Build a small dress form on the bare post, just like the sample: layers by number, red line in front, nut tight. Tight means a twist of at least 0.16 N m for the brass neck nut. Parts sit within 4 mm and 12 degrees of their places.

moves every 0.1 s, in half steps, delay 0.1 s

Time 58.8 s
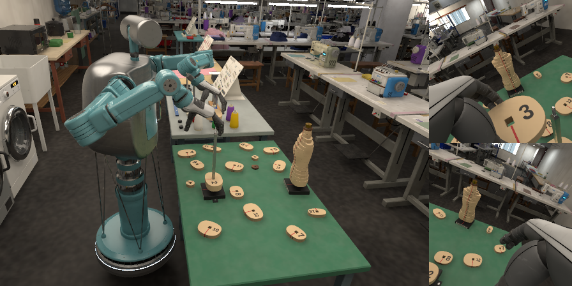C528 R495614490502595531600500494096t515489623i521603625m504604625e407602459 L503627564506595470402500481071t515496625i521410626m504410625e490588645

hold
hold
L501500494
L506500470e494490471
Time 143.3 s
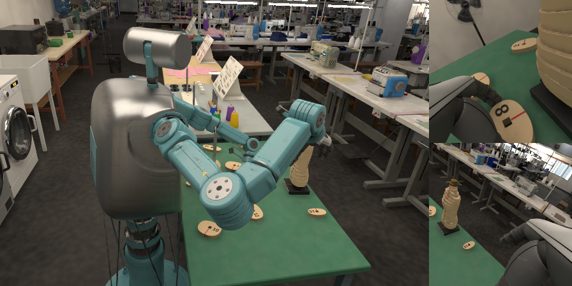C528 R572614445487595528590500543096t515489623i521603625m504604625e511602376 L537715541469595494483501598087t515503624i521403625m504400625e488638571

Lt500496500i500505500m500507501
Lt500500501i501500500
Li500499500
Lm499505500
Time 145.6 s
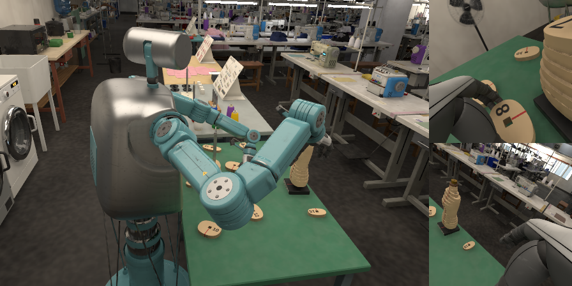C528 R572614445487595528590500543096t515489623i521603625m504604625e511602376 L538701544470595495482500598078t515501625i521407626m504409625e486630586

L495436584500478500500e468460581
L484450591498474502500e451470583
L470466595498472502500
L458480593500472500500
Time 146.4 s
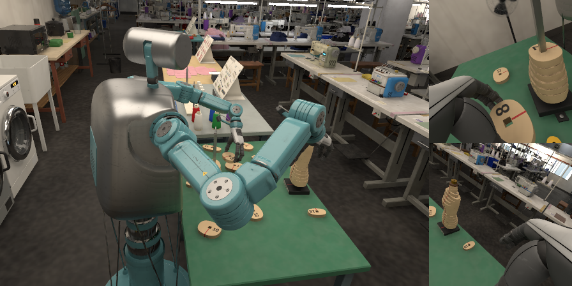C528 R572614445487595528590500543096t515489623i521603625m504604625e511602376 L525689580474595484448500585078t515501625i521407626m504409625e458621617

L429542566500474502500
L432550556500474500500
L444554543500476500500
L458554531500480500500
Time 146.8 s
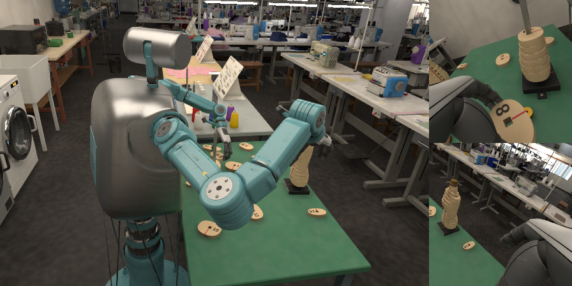C528 R572614445487595528590500543096t515489623i521603625m504604625e511602376 L511698593477595479432500573078t516501625i521407626m504409625e442623622

L475550519500486500500
L487544510500490500500
L496540503500494500500
L498536500
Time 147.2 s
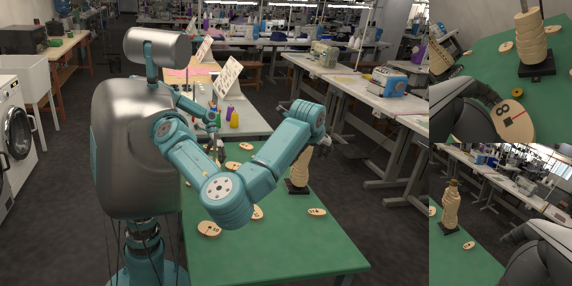C528 R572614445487595528590500543096t515489623i521603625m504604625e511602376 L506708597479595477425500566078t516501625i521407626m504409625e439628622

L500532498
L500524500t501466499e511508495
L500518500
L502512500t500475500i499517500m500509499
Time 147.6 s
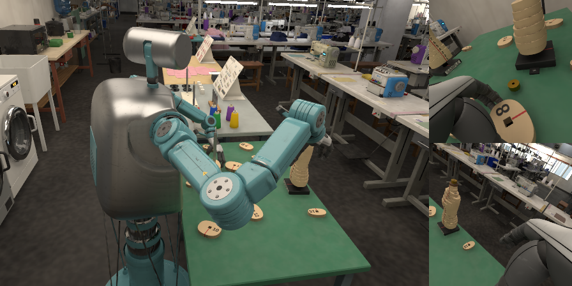C528 R572614445487595528590500543096t515489623i521603625m504604625e511602376 L506714596479595477425500566078t515501625i521407626m504409625e441630620

L500506500t500491501i500506501m500503500
Lt500501500i500499500m500499500
Lt500501500i500498500m500498500
Lt500501500i500498500m500498500
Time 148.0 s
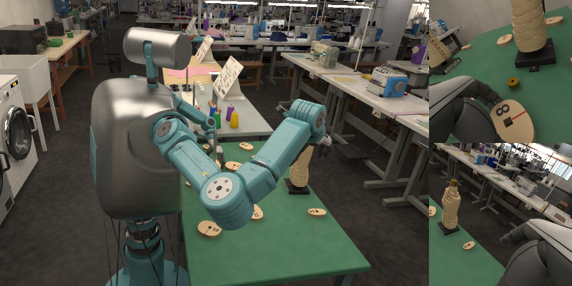C528 R572614445487595528590500543096t515489623i521603625m504604625e511602376 L506715597479595477425500566081t515503625i522406626m504408625e441631620

Lt500501500i500498500m500497500
Lt500505499i500494500m500492500
Lt500511497i500490498m500484499
Lt500509497m500482499
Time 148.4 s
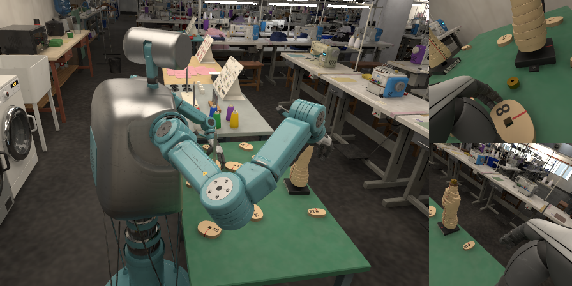C528 R572614445487595528590500543096t515489623i521603625m504604625e511602376 L506715596479595477425500566090t515507624i522400626m504403625e441631620

Lt500505499m500485499
Li500498499m500498500
Lm500504501
L500498500
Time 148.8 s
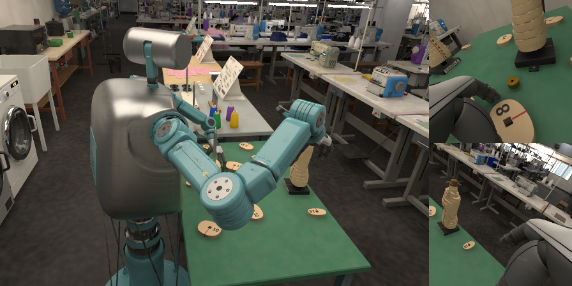C528 R572614445487595528590500543096t515489623i521603625m504604625e511602376 L506715597479595477425500566096t515514622i522394624m504388624e442631620

L500488500
L500476500
L500466500
L500462500
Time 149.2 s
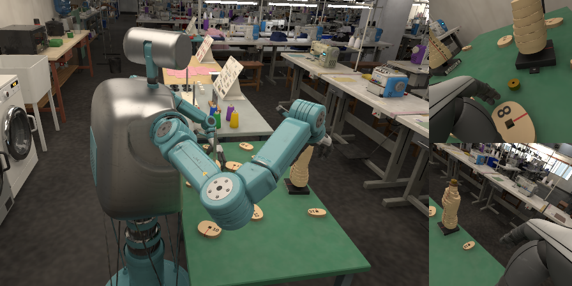C528 R572614445487595528590500543096t515489623i521603625m504604625e511602376 L506712596479595477425500566096t515514623i522394623m504392625e440628621

L500474500
L500490500
hold
hold
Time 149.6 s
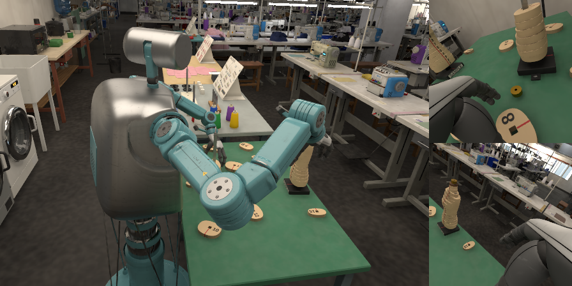C528 R572614445487595528590500543096t515489623i521603625m504604625e511602376 L506708597479595477425500566096t515514623i522394623m504392625e439627622

hold
Lm500501500
Lt500499500
Lm500501500
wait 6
L500498500500488500500t500490502i499509502m500504500
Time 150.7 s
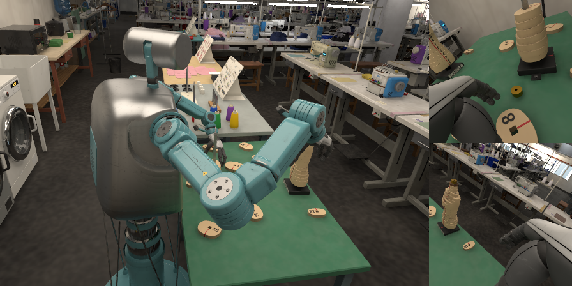C528 R572614445487595528590500543096t515489623i521603625m504604625e511602376 L506708597479595477425500566096t515512623i522394623m504393625e439627622

L500496500500478500500i499511502m500510500
L498496502500470500500t500491502i499507502m500502500
L498496502500466500500t500483502i500511502m500504501
L498496502500462500500t500499500i500501500m500504500
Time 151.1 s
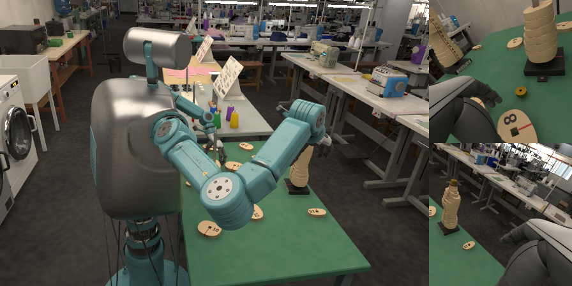C528 R572614445487595528590500543096t515489623i521603625m504604625e511602376 L506707597483595474415500553087t515503625i521403626m504399625e434625624

L496496499500462500500t500494500i500504500m500505500e473478509
L498496500500462500500t500487500i500509500m500507500
L498494500500462500500t500503499i500498499m500501500
L496496501502462500500t500508499m500501500
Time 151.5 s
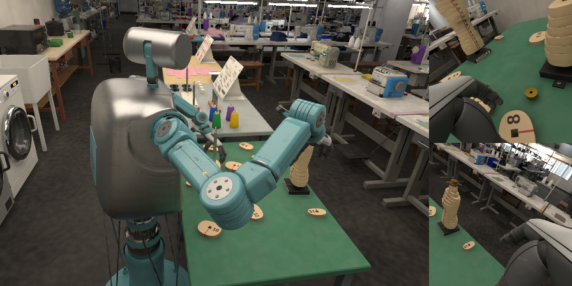C528 R572614445487595528590500543096t515489623i521603625m504604625e510602376 L506706597491595470404499528067t515491626i521412626m504405625e428620625

L496496501502464500500m500499500
L496496499500466500500
L494498497498468500500
L494500497498470500500
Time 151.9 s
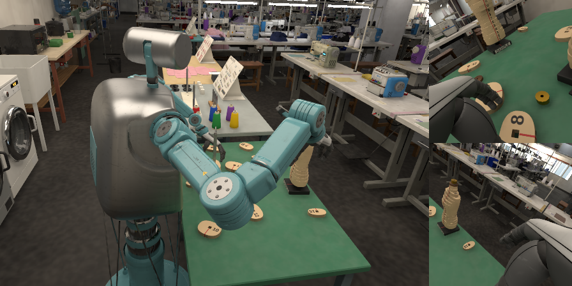C528 R572614445487595528590500543096t515489623i521603625m504604625e510602376 L506705597499595470400499503082t515502624i521405625m504405625e427615627

L494504499500466500500
L496504501500462500500
L496504503502460500500
L498504504502462498500
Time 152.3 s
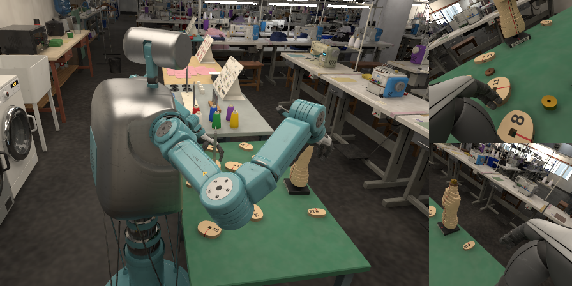C528 R572614445487595528590500543096t515489623i521603625m504604625e510602376 L505706596506595469402499478082t515502624i521405625m504404625e419622625

L498504502500462498500
L498504500500462498500
L496504499500462500500
L496504499500462500500
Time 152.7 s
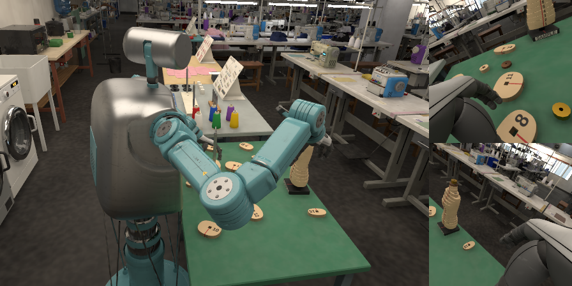C528 R572614445487595528590500543096t515489623i521603625m504604625e511602376 L504707597515595473412500452082t515502624i521405625m504404625e416627623

L498506498500462500500
L498506498500464500500
L498504500502468500500
L498502498502478500500
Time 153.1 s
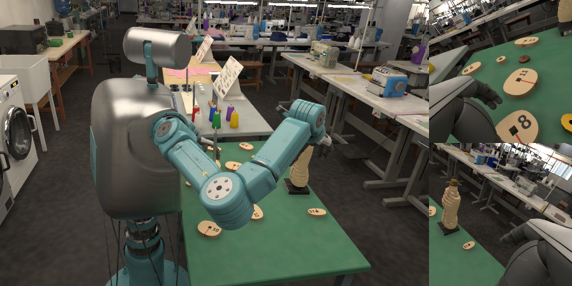C528 R572614445487595528590500543096t515489623i521603625m504604625e511602376 L504708597521595477428500431082t515502624i521405625m504404625e416632621

L500502498500490500500
hold
hold
hold
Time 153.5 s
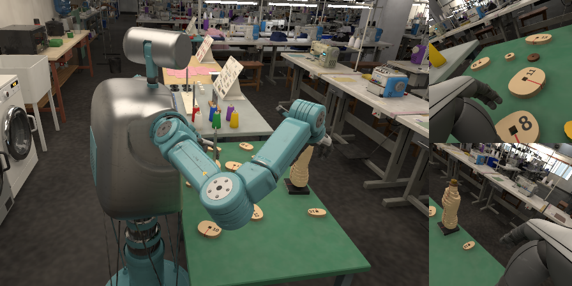C528 R572614445487595528590500543096t515489623i521603625m504604625e511602376 L504708596523595479433500426082t515502624i521405625m504404625e417634620

L498510502
L496522503
L496530501
L498530500t500497500i500504500m500503500
L498526500t500495500i500506500m500505500e508510497
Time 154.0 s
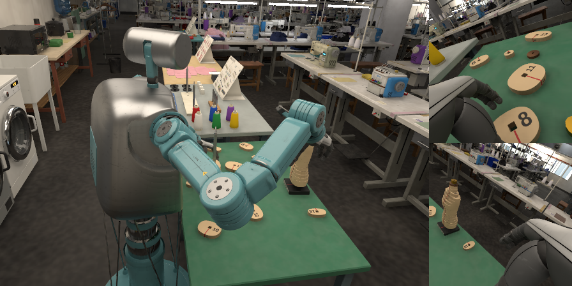C528 R572614445487595528590500543096t515489623i521603625m504604625e511602376 L503712597523595479433500426082t515502624i521405625m504404625e417636619

L500518500t500495500
L500510500m500501500
Lt500489501i500507501m500504500
Lt500499500i500500501m500502500
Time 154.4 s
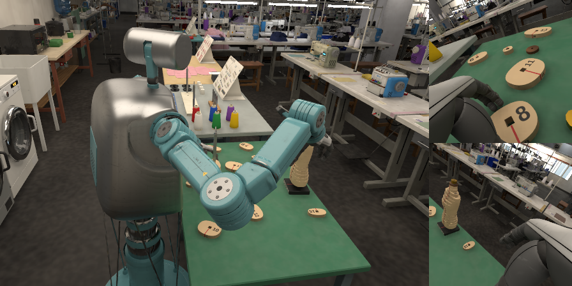C528 R572614445487595528590500543096t515489623i521603625m504604625e511602376 L503715597523595479433500426072t515497624i521411625m504409625e418637619

Lt500499500i500503500m500503500
Lt500499499i500503499m500505500
Li500503500
Lt500496500i500505500m500505501
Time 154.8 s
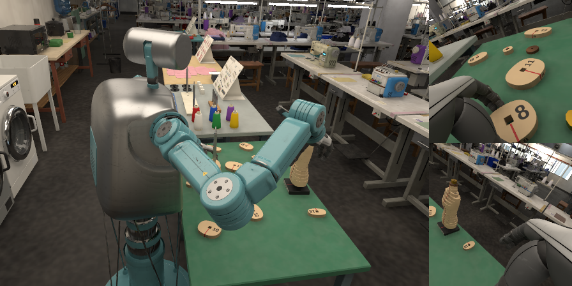C528 R572614445487595528590500543096t515489623i521603625m504604625e511602376 L504715597523595479433500426063t515492624i521416625m505412625e418637619

Lt500495500i500505500m500505500
Lt500499500i500499500
Lm499505500
Li500499500m499505500
hold
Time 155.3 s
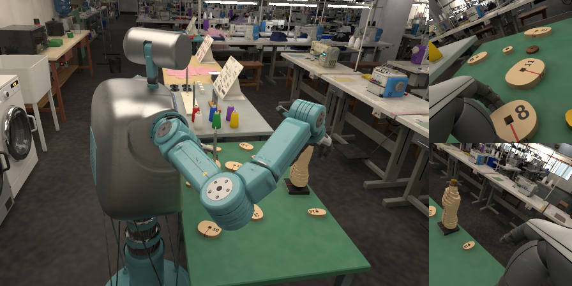C528 R572614445487595528590500543096t515489623i521603625m504604625e511602376 L504715597523595479433500426061t515491624i521415626m504416625e418637619

L498504500i501500500m500501500
Lt500487500i500507500m500503500
Lt501474497i500515499m500507500
Lt502465493i499521497m500511498
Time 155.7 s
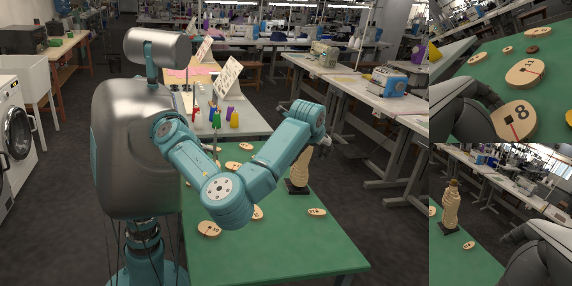C528 R572614445487595528590500543096t515489623i521603625m504604625e511602376 L504715597523595479433500426057t515488625i521416626m504417625e418637619

Li499521497
Lt503467492i499523496m500513497
Lm500513498
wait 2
L498480500
L498454498
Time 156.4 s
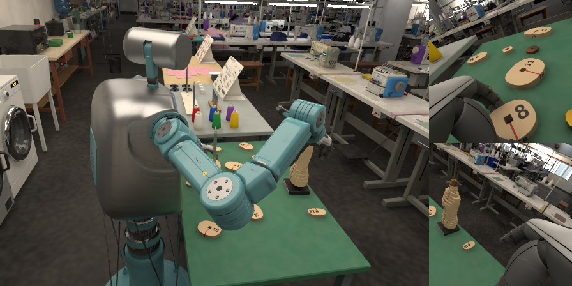C528 R572614445487595528590500543096t515489623i521603625m504604625e511602376 L503714597523595479433500426056t515488624i521417625m504417625e417636619

L502426498500502500500
L505410495500508500500
L509400489500510500500
L514394484500512500500
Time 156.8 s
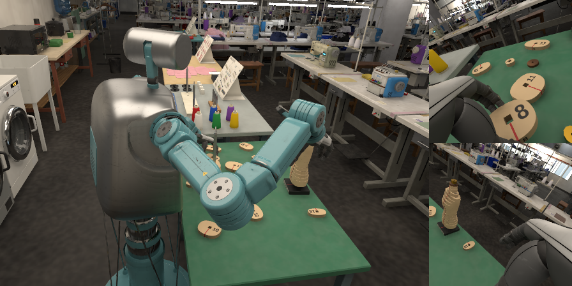C528 R572614445487595528590500543096t515489623i521603625m504604625e511602376 L504697596522595479430500429056t515488624i521417625m504417625e415628623

L519394476500512502500e508458515
L522394471500512502500
L525398465498512500500
L527400461498514500500
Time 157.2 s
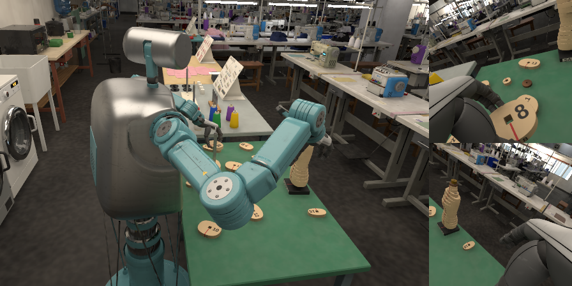C528 R572614445487595528590500543096t515489623i521603625m504604625e510602376 L508674590520595477424500435056t515488624i521417625m504417625e418621625

L530402457500512500500
L530402453500512500500
L531406449500512500500e568484503
L531408445500512500500e579480498
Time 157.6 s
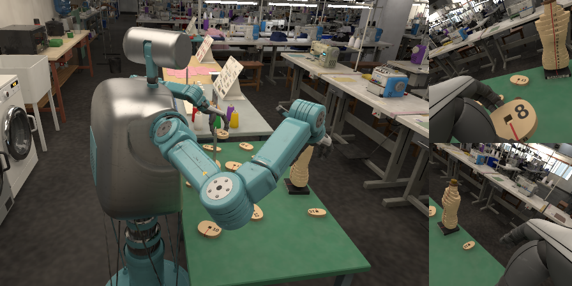C528 R572614445487595528590500543096t515489623i521603625m504604625e511602376 L514654580518595475418500442056t515488624i521417625m504417625e430618626

L532412440500512500500e588480493
L531416433500512500500e592478487
L529422427500512500500
L530426421498512500500
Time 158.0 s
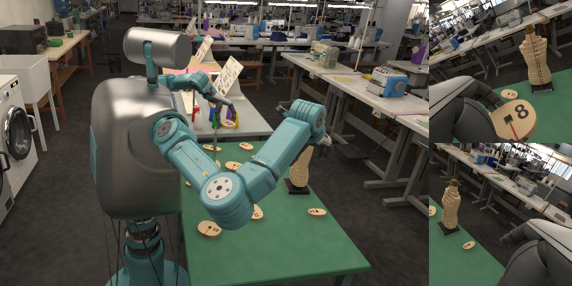C528 R572614445487595528590500543096t515489623i521603625m504604625e511602376 L520637566516595474414500449056t515488624i521417625m504417625e449614623

L527436415498512500500
L524444408500512500500
L518456402
L513468399t501467493e586452438
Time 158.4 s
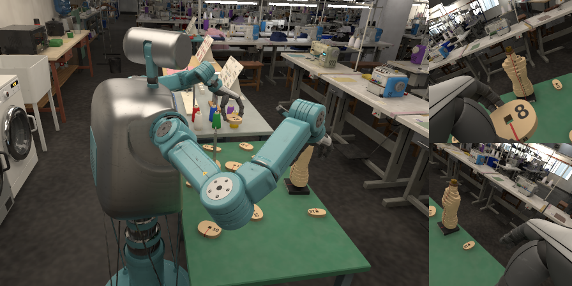C528 R572614445487595528590500543096t515489623i521603625m504604625e511602376 L525625547513595472410500456056t515488624i521417625m504417625e470607613

L508482406e568438442
L504490420e548434452
L502496436e538458456
L500498452e529480465
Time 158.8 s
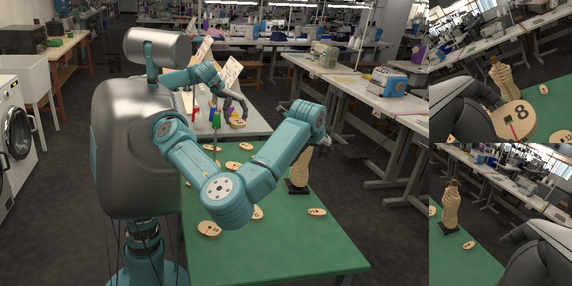C528 R572614445487595528590500543096t515489623i521603625m504604625e511602376 L526622530513595473410500456056t514488624i521417625m504417625e482596602

L499500474e517496478
Le505500495
hold
L500500500t503466493
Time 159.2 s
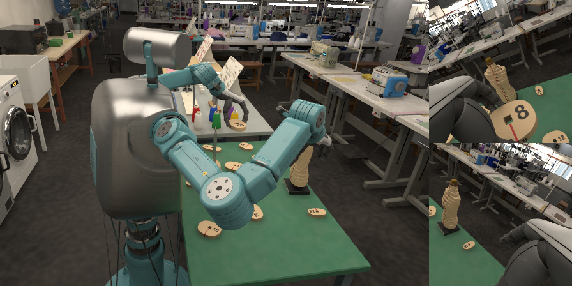C528 R572614445487595528590500543096t515489623i521603625m504604625e511602376 L526622527514595472410500456056t514488624i521417625m504417625e484595599

hold
B499503498
B498512494
B497524488
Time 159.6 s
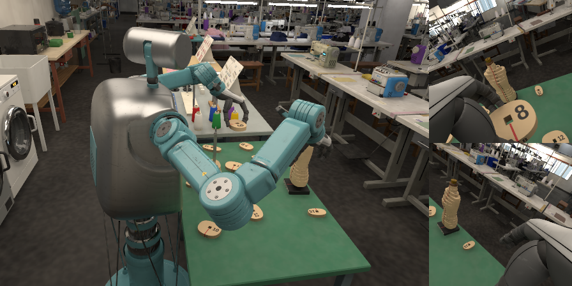C528 R571615445487595528591500542096t515489623i521603625m504604625e508602377 L526622527513595472410500457056t514488624i521417625m504418625e484595600

B496536482
B495546476
B494555472
B493560469
